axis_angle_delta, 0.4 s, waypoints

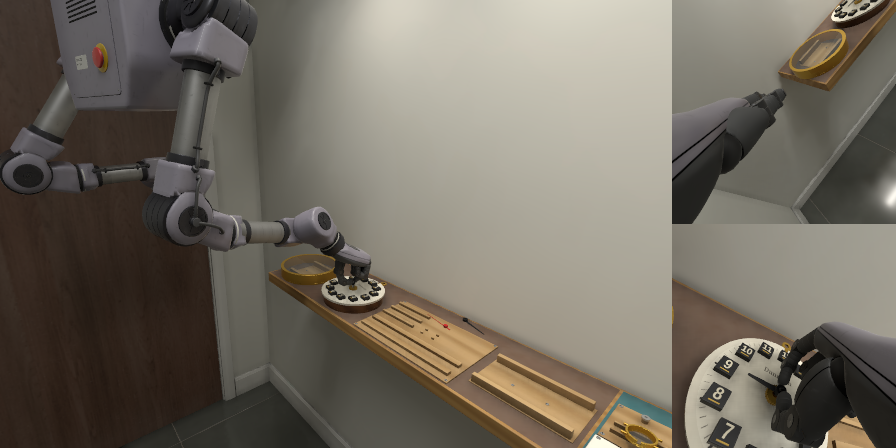R 348 -300 40, 9 -1 -100, 88 -48 8, 1, tips 15 34 108, 22 56 110, 5 45 63, -12 43 56, -28 40 51. L 241 239 108, 0 0 -100, -82 57 -1, 29, tips 56 -104 75, 30 -143 96, 5 -153 102, -20 -145 97, -44 -123 85. Base. Camera -405 -804 466, 77 58 -28, 60 -80 0

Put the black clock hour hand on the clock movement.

right position: 0.1 -0.1 0.0; rotation: 0.45 0.89 0.00 1.4; gripper: 0.0; thumb: 0.1 0.6 -0.2; index: -0.1 -0.5 -0.3; middle: 0.0 0.0 0.0; ring: 0.0 0.0 0.0; little: 0.0 -0.1 0.1
left position: 0.0 0.0 0.0; gripper: 2.9; thumb: 0.0 0.0 0.0; index: 0.0 0.0 0.0; middle: 0.0 0.0 0.0; ring: 0.0 0.0 0.0; little: 0.0 0.0 0.0
